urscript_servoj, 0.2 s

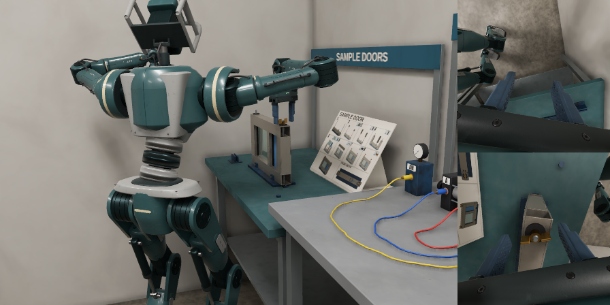R joints 116 66 -107 115 -78 92 -12, 400 -297 274, 0 0 -100, -86 50 0, 70. L joints 122 65 -100 120 -69 100 -24, 361 270 332, 0 0 -100, 98 18 0, 54. Torso joints 394. Base. Camera -1251 -831 546, 88 42 -22, 42 -91 -4
servoj([2.0256, 1.1486, -1.8695, 1.9992, -1.3567, 1.6056, -0.2159]) # right
rq_move(93) # right
servoj([2.1212, 1.1343, -1.7477, 2.0961, -1.2103, 1.7385, -0.4192]) # left
rq_move(131) # left
set_torso([0.394])
set_base([0.000, 0.000, 0.0000])

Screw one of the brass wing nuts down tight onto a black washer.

servoj([2.0225, 1.1420, -1.8691, 1.9997, -1.3560, 1.6014, -0.1899]) # right
set_base([0.000, 0.000, -0.0003])
